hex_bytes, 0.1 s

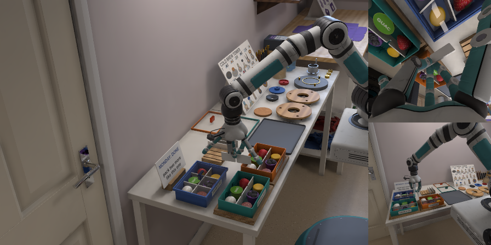R 146 874 1365, 6 100 4, 46 -7 88, 2, tips 0 -4 145, 112 -37 129, 6 10 146, -6 10 146, -112 -36 130. Base. Camera 988, -3 47 88, 100 6 0

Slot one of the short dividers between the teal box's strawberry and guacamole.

7197228017E47EE7FEFFF800800800800800800800800800800800800800800800800800800
